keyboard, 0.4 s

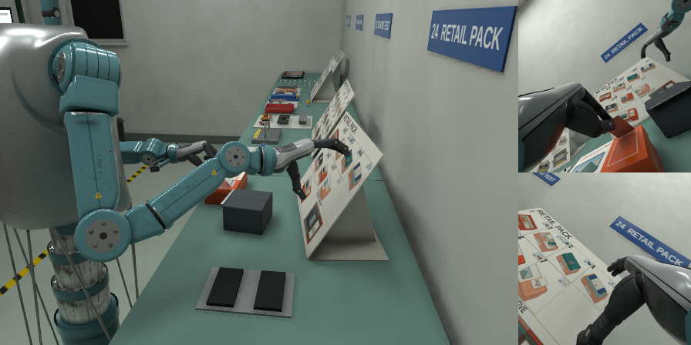R 144 332 831, 69 70 19, 67 -72 18, 96, tips 15 -21 118, 21 115 119, 4 115 120. L -125 429 1131, 77 62 -18, -63 77 -2, 0, tips 16 -39 124, 17 -50 125, 6 -44 67. Base. Camera 537, 0 37 93, 100 1 0

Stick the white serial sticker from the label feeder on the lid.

L> a11 f11 w2 i1 j6
